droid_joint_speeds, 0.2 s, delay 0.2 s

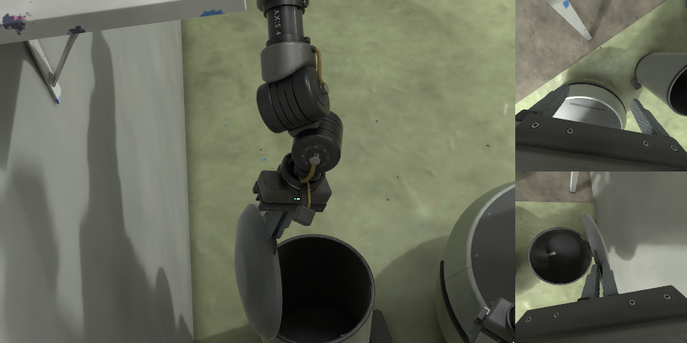R joints 50 60 -84 105 -50 -47 66, 469 -428 612, 38 -19 -91, 71 -56 42, 7. L joints 11 -8 -36 77 -27 -91 64, 385 -22 507, 0 0 -100, 0 -100 0, 110. Torso joints 617. Camera 875 -9 1586, -40 -43 -81, -63 77 -9

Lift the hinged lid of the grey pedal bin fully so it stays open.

[0.13, -0.07, 0.11, -0.62, -0.06, 0.62, -0.28, 0.94, -0.01, 0.00, 0.00, 0.02, 0.00, 0.00, 0.00, 0.00, 0.000]
